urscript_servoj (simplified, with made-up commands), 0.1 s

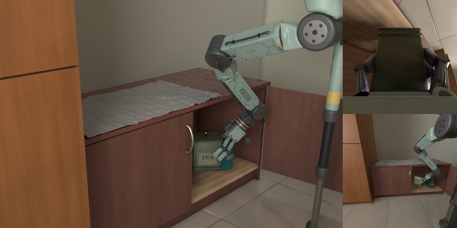R joints 37 77 138 93 131 83 22, 475 -381 284, 67 6 -74, -8 100 1, 100. Torso joints 418. Camera 663 1202 983, 0 -95 -32, -100 0 0
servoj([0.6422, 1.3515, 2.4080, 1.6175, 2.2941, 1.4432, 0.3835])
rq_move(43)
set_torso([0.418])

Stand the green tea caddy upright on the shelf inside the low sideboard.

servoj([0.6471, 1.2743, 2.4340, 1.4636, 2.4342, 1.3094, 0.5325])
rq_move(85)
